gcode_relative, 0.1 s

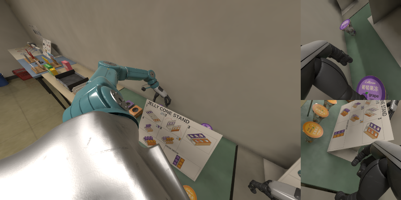R 411 -79 233, 2 -14 -99, -12 98 -14, 42, tips 15 8 118, 15 86 118, 6 44 74. L 389 530 153, 0 0 -100, -66 76 0, 90, tips 15 6 124, 21 -97 127, 4 -101 125. Base. Head 64 42. Camera 77 75 681, 32 66 -68, 90 -44 0

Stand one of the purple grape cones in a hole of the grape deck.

T1 G91 G1 X0.0 Y0.0 Z0.0 A0.0 B0.0 C0.0 S42.0
T2 G91 G1 X-0.9 Y4.9 Z-6.0 A0.0 B0.0 C0.0 S90.5
